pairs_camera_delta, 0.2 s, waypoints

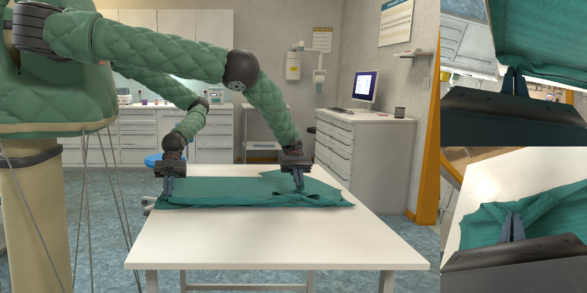R 284 136 1180, -1 71 -70, -100 -1 1, 3. L -178 158 1124, -1 81 -59, 100 1 -1, 5. Base. Camera 1228, 0 -98 -20

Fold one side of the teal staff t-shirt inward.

R: position x=+1 y=+16 z=+28 rotation rx=-0.5 ry=+0.2 rz=-0.4 grip=-3 | L: position x=+0 y=+5 z=+9 rotation rx=+0.1 ry=+0.0 rz=+0.0 grip=+1 | base forward=+0 left=+0 turn_left=+0.0
